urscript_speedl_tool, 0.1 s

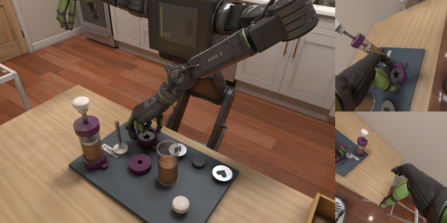R -278 292 872, 0 100 1, -54 1 -84, 96, tips 15 -12 123, 21 106 124, 4 106 125, -13 107 122, -28 104 102. L -69 556 626, -2 100 0, 98 2 19, 60, tips 15 -9 125, 24 -85 126, 6 -84 125, -10 -40 64, -22 -40 57. Base. Camera 615, 0 61 79, 100 0 0

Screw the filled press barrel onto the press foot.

speedl(in_tool([0.000, 0.000, 0.000, 0.00, 0.00, 0.00]), a=5) # right
rq_move(0) # right
set_thumb([0.000, 0.000, 0.000]) # right
set_index([0.000, 0.000, 0.000]) # right
set_middle([0.000, 0.000, 0.000]) # right
set_ring([0.000, 0.000, 0.000]) # right
set_little([0.000, 0.000, 0.000]) # right
speedl(in_tool([0.000, 0.000, 0.000, 0.00, 0.00, 0.00]), a=5) # left
rq_move(94) # left
set_thumb([0.000, 0.000, 0.000]) # left
set_index([0.000, 0.000, 0.000]) # left
set_middle([0.000, 0.000, 0.000]) # left
set_ring([0.000, 0.000, 0.000]) # left
set_little([0.005, 0.001, 0.016]) # left
set_base([0.000, 0.000, 0.00])
